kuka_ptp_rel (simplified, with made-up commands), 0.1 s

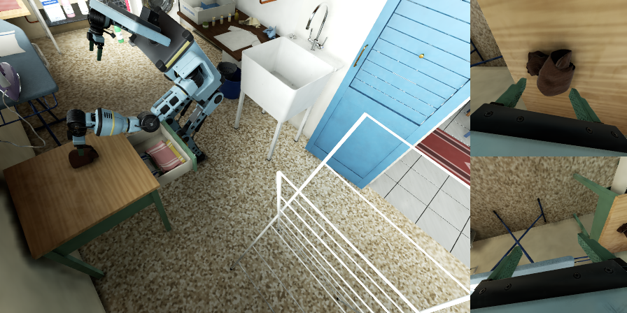R joints 117 76 -52 140 91 -100 62, 406 -316 962, 41 0 -91, 0 100 0, 110. L joints 97 10 -24 59 37 -99 2, 717 184 813, 24 -22 -95, 31 94 -14, 85. Torso joints 292. Base. Camera 640 1185 1806, -43 -40 -81, -77 62 10

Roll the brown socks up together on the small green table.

R: PTP_REL {A1 0.00, A2 0.06, A3 0.02, A4 0.03, A5 0.03, A6 0.03, A7 -0.02}
L: PTP_REL {A1 -0.04, A2 0.13, A3 0.26, A4 0.03, A5 0.41, A6 -0.14, A7 -0.13}
